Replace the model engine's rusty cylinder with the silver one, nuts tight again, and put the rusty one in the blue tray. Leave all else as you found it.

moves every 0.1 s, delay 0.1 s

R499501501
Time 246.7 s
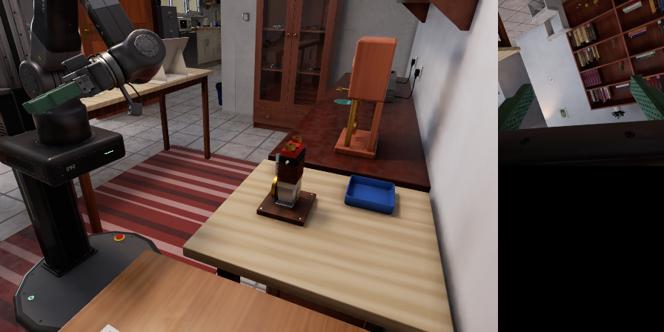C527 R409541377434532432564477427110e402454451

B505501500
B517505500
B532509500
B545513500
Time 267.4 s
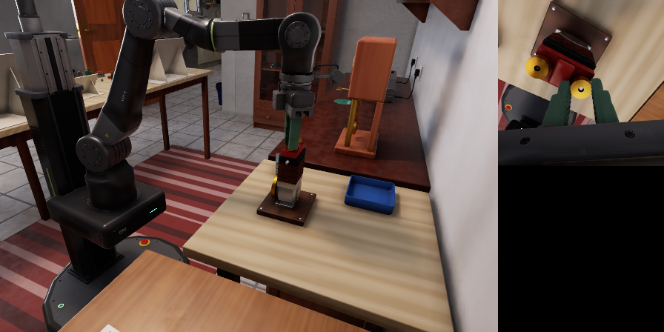C527 R527569411501600500526500404023e443506453

R497501500500446500500
R497501500500446500500
R497501500499446500500
R498501500499446500500
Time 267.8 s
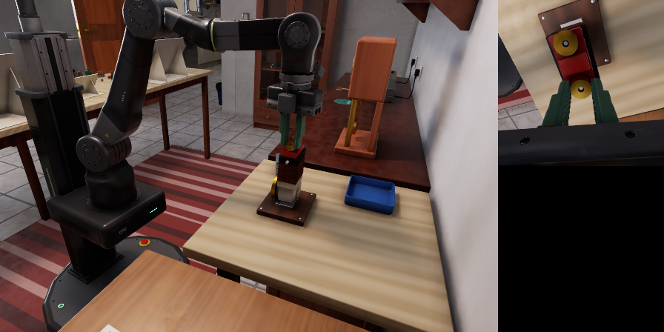C527 R527569411501600501587499451023e443506453

R498501500499446500500
R498501500499447500500
R498501500499447500500
R498501500499446500500
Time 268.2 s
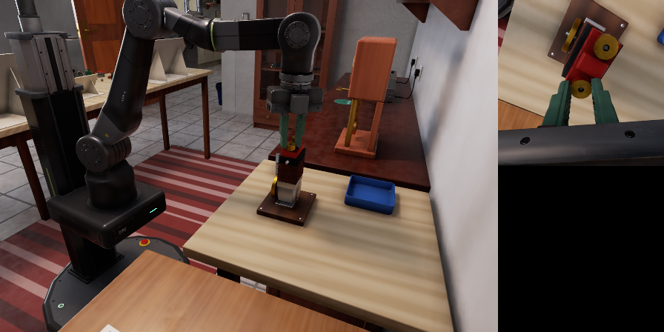C527 R527569412501600500596499526023e443506453

R498501500500446501500
R498501500500451501500
R498501500500469500500
R498501500499488500500
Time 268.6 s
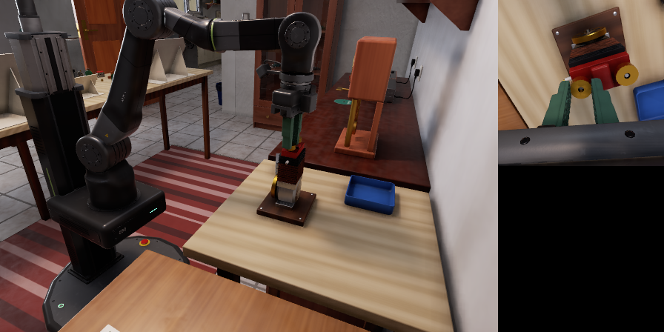C527 R527569411501600500554499584023e443506453

hold
hold
R498501500500501500514
R498501500500501500508
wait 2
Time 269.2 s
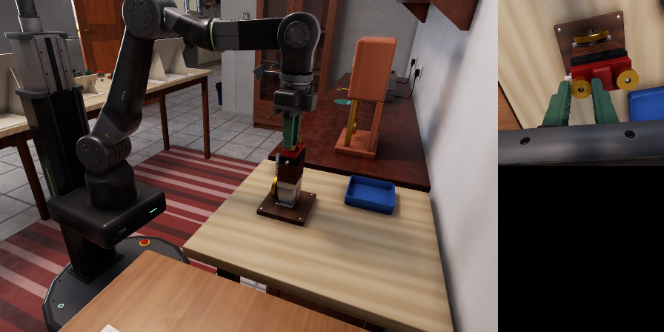C527 R527569411501600500550500587023e443506453

R499500500500504500500
R499500500500522500500
R499500500500541500500
R499501500500551500500
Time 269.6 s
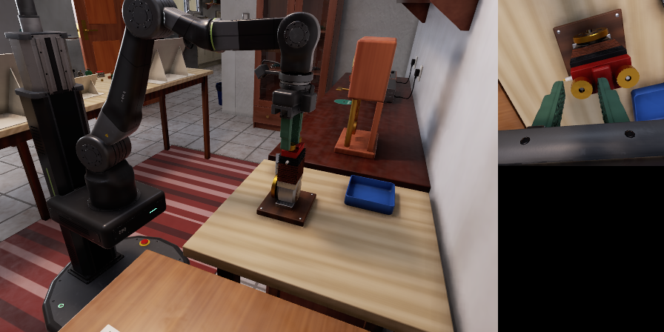C527 R526569411501600500561500579037e443506453

R499501501500553500500
R499501501500553500500
R499500500500553500500
R499500500501553500500
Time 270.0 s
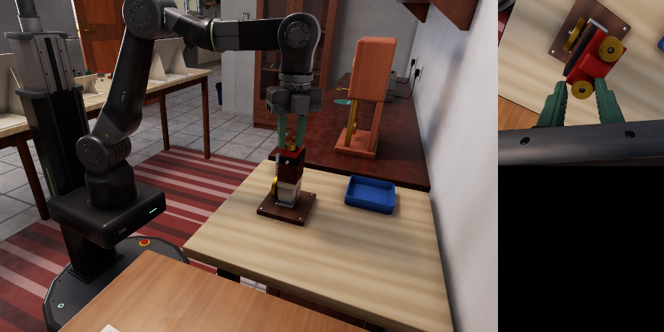C527 R526570412500600500599500515031e443506453

R499501500501553500500
R499501500500553500500
R499501500500553500500
R499500500500553500500
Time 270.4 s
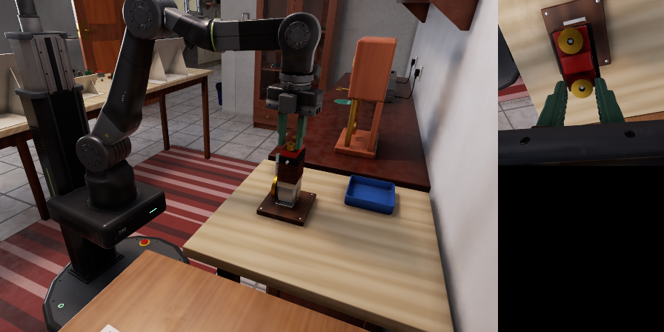C527 R526570411500600500580500441031e443506453

R499500500500553500500
R499501501500553500500
R499501501500553499500
R499500500500553499500
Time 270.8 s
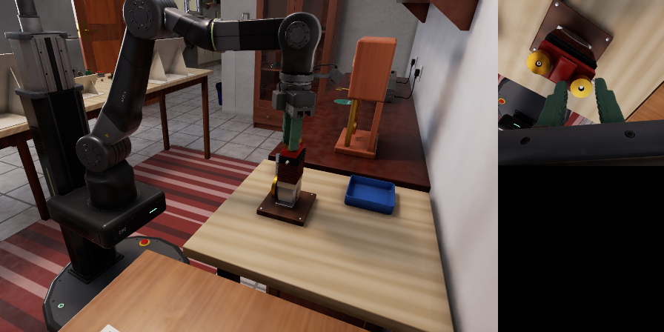C527 R526570411500600500515500401031e443506453

R499500500501553500500
R499501500501553500500
R499501500500553500500
R498500500500553500500
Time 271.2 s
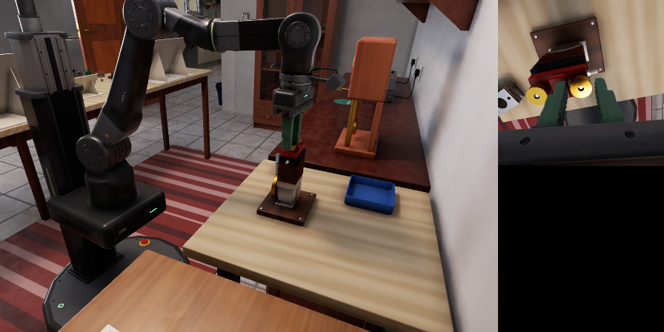C527 R526570411500600500441500420031e443506453

R499500500500553500500
R499501500500553500500
R499501500500553499500
R499501500500553499500
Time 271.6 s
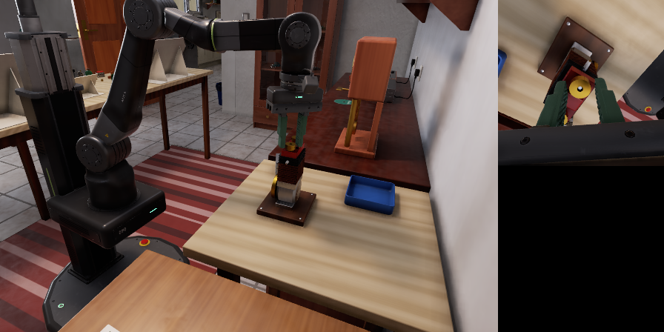C527 R526569411500600500401500485031e444506453

R499500500501553500500
R499501501501553500500
R499501500500553500500
R499500500500553500500
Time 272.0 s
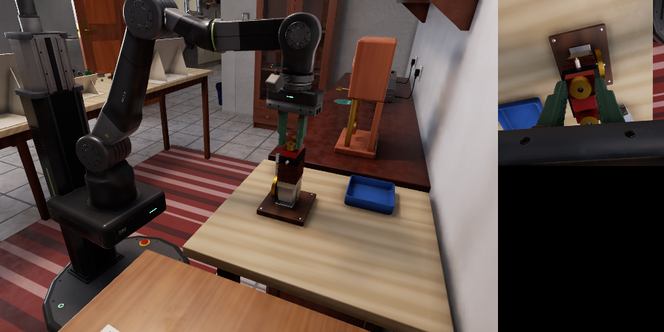C527 R526570411500600500420500560031e444506452

R499500500500550499500
R499501500500531499500
R498500501500511500500
hold
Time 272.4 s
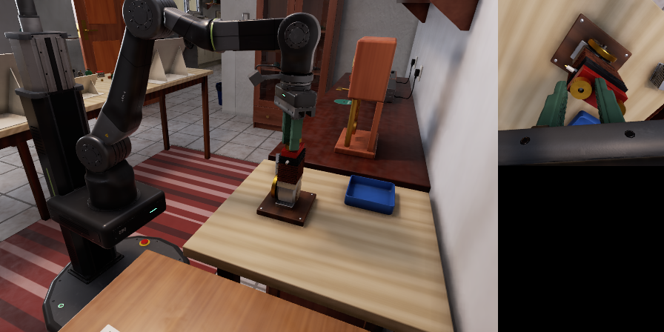C527 R526570411501600500473500596031e443506453

R499500500500500500469
hold
R499501500
hold
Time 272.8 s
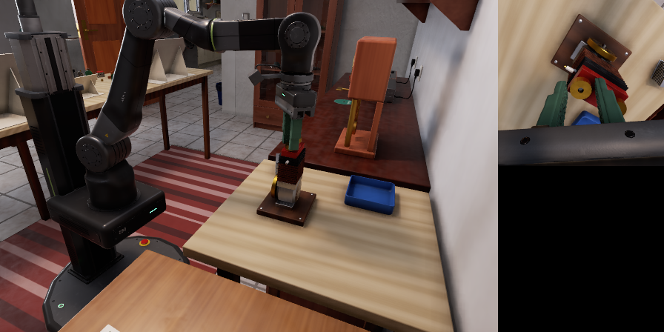C527 R526569411500600500474500597024e443506453

hold
hold
R499501501500496500500
R499501501500478500500
R499501501500459500500
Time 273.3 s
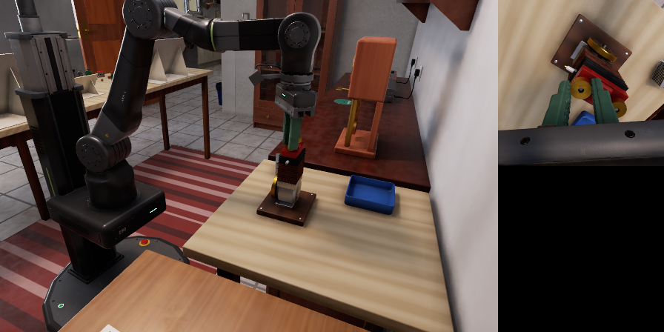C527 R526569411500600500472500596023e443506453

R499501501500449500500
R499501501499446500500
R499501501499446500500
R498501501500446500500
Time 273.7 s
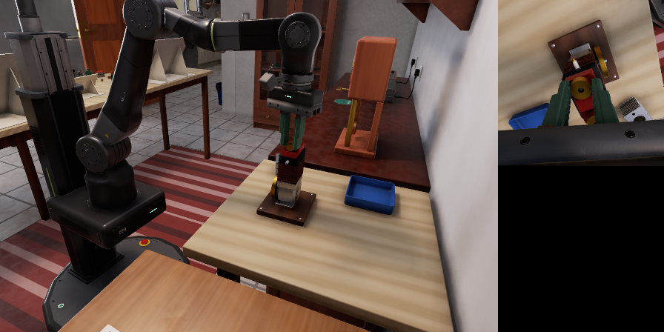C527 R526569411500600500418500557023e443506453

R498501501500446500500
R498501501500447500500
R498501502500447500500
R498501502500446500500
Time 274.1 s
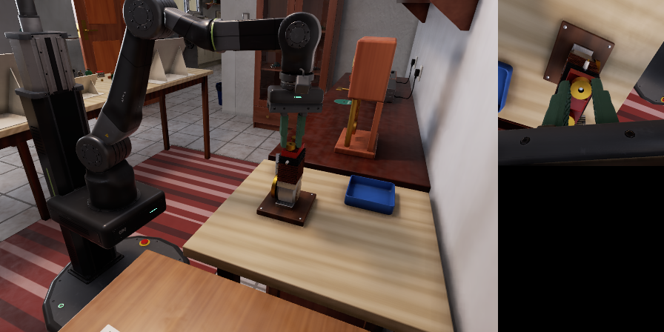C527 R527569411501600499401501483023e443506453

R498501502500446501500
R497501501500446501500
R497501501500446501500
R497501501500446501500
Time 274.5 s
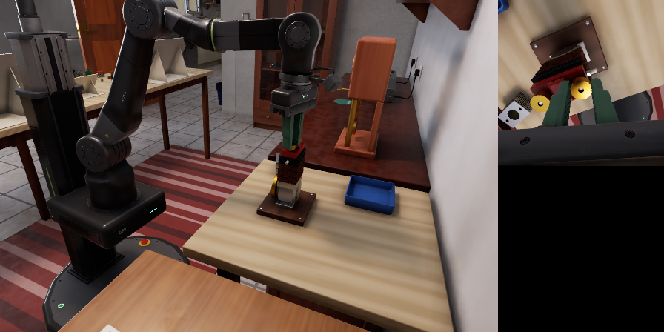C527 R527569411501600500442500418023e443506453

R497501501500446501500
R497501501499447501500
R497501501499447501500
R497501500499446501500
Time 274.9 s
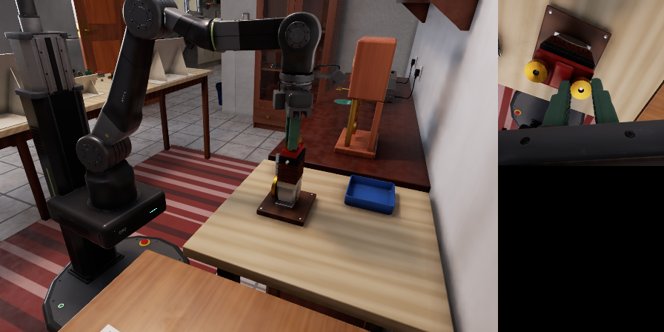C527 R527569411501600500517500401023e443506453

R497501500499446500500
R497501500499446500500
R497501500499446500500
R497501500499446501500
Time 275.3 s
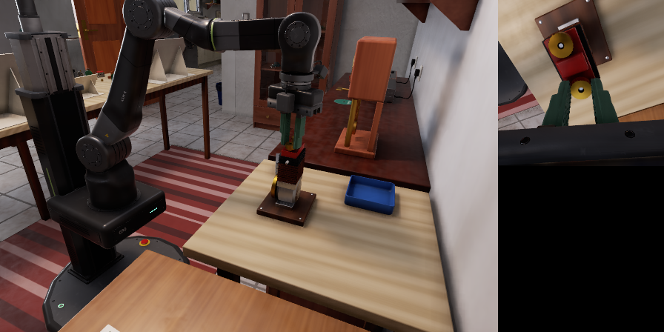C527 R527569412501600500582499443023e443506453

R498501500499447501500
R498501500500447500500
R498501500500446500500
R498501499500447500500
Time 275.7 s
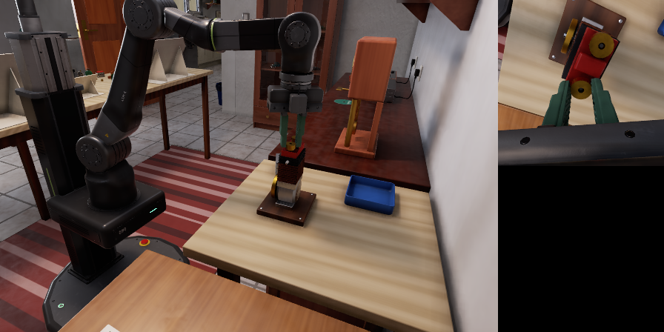C527 R527569412501600500598499517023e443506453

R498501500499447500500
R498501500499450500500
R499501500500468500500
hold
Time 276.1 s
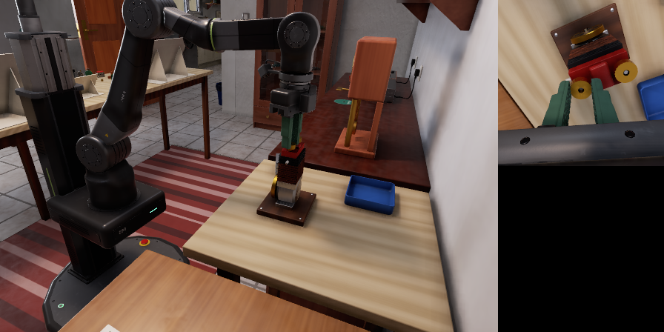C527 R526569412501600500559500581023e443506453

hold
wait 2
R499501500500500500515
R499501500500500500508
hold
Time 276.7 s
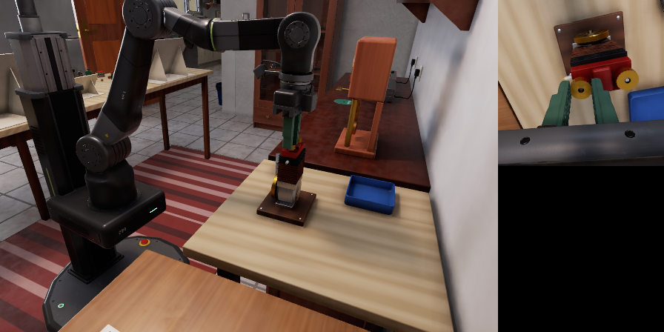C527 R526569411501600500550499587023e443506453

hold
hold
hold
R499500500500504500500
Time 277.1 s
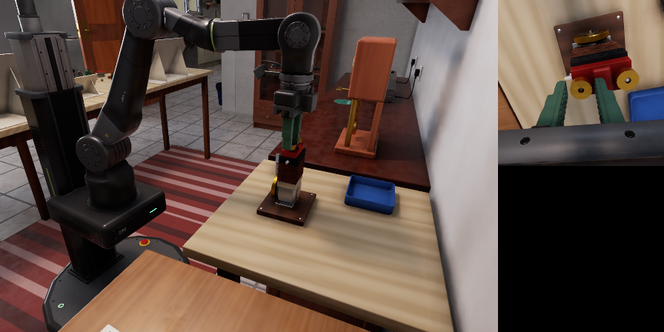C527 R526569411501600500550500587031e443506453

R499500500500522500500
R499501500500541500500
R498501500500551500500
R498500500500553500500
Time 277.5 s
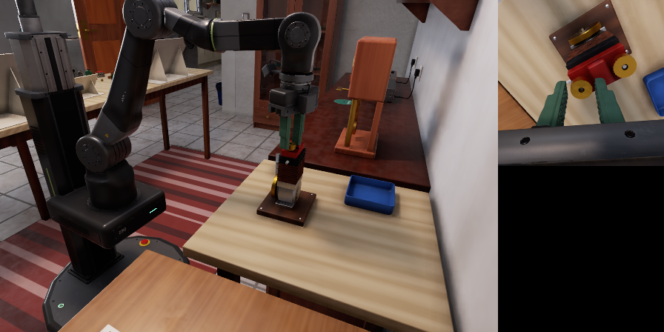C527 R526569411500600500580500560031e443506453

R499500501500553500500
R499501501500553500500
R499501500500553500500
R499500500500553500500
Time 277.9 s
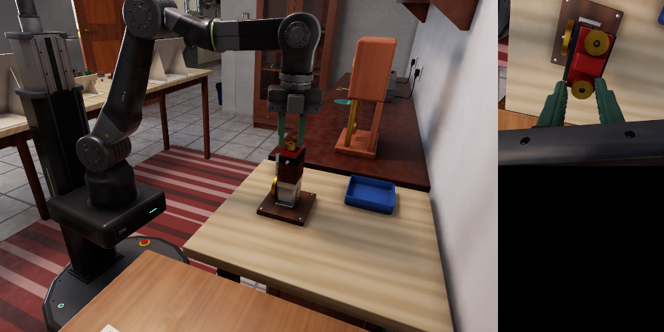C527 R526570412500600500599500485031e443506453

R499500500500553500500
R499501500500553500500
R499501500500553499500
R499501500500553499500
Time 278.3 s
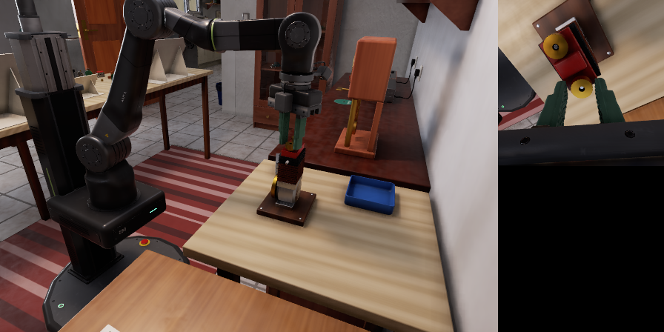C527 R526569411500600500560500420031e443506453

R499500500501553500500
R499500500501553500500
R499501500500553500500
R499501501500553500500
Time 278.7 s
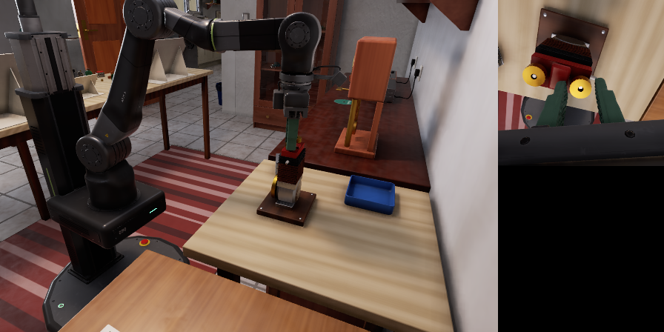C527 R526569411500600500485500401031e443506453

R499501501500553500500
R499500500500553499500
R499500500500553499500
R498501500501553500500
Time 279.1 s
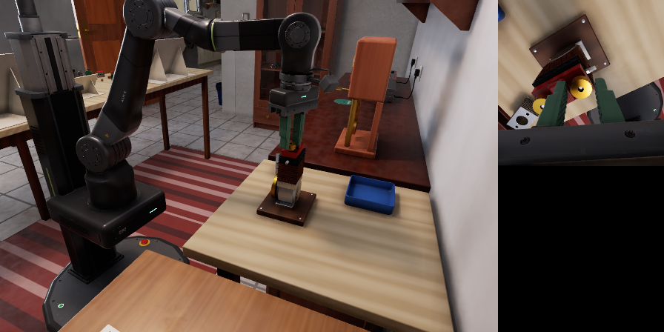C527 R527569411500600499420500440031e443506453

R499501500501553500500
R499501500500553500500
R499500501500553500500
R499500501500553499500
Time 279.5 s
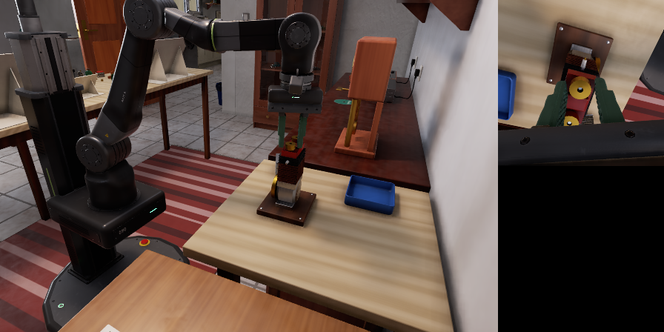C527 R526570411500600500401500515031e444506453

R499501500500553499500
R499501500500553500500
R499501500500553500500
R499500500500549500500
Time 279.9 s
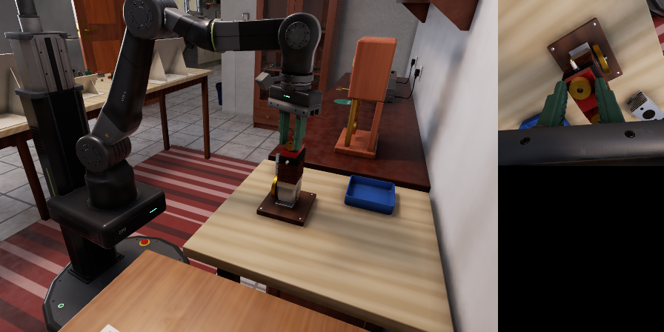C527 R527570411500600500441500580031e443506453

R498500500500531499500
R499501500500512499500
hold
R499500500500500500469
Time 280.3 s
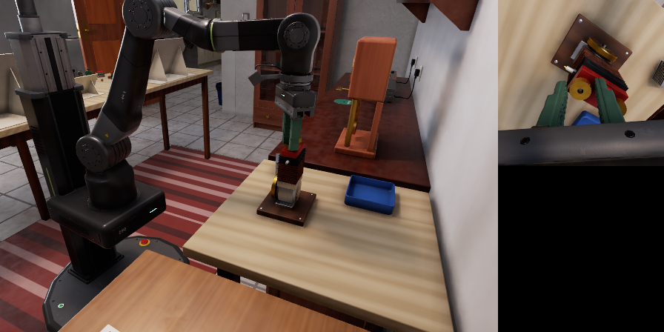C527 R526570411501600500475500597031e443506453

hold
hold
hold
hold
hold
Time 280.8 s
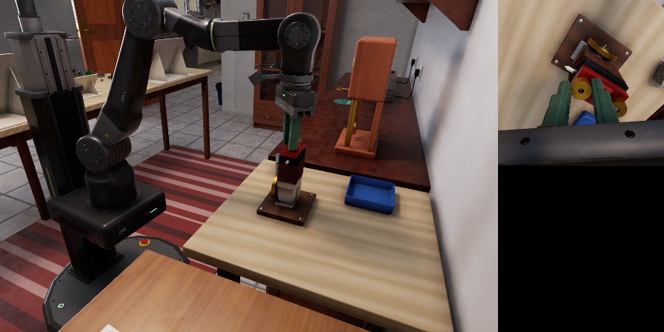C527 R526570411501600500475500597023e443506453

R499501501500496500500
R499501501500478500500
R499501501500458500500
R499501501500449500500
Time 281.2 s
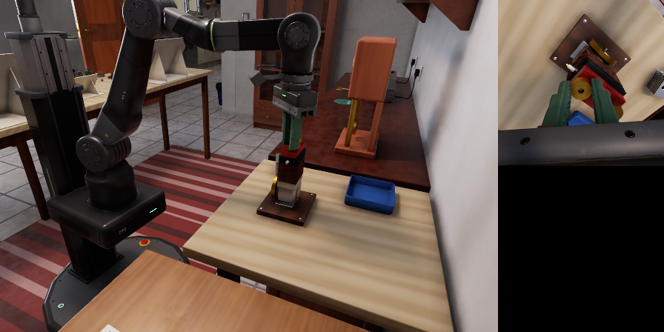C527 R526570411501600500454501589023e443506453

R499501501500447500500
R499501501500446500500
R498501501499446500500
R498501501499446500500
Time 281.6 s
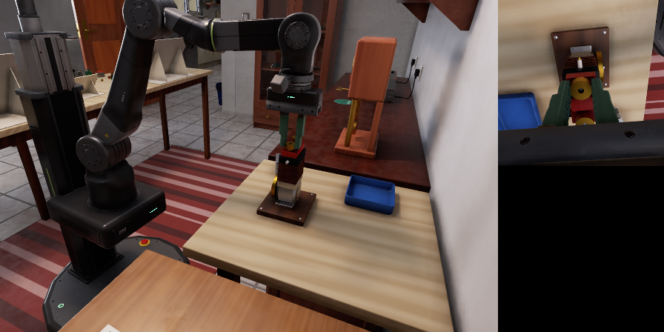C527 R527569411501600500405501531023e443506452

R498501501500446500500
R498501502500446501500
R498501502500447501500
R498501502500447501500
